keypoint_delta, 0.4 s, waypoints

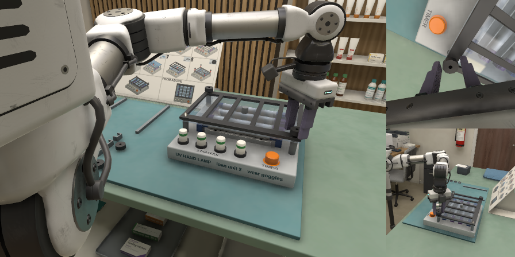R 232 278 511, 0 100 0, -34 0 94, 35. Base. Camera 394, 0 48 88, 100 -1 0

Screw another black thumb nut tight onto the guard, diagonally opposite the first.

R500500498535499538467500465 B500500500
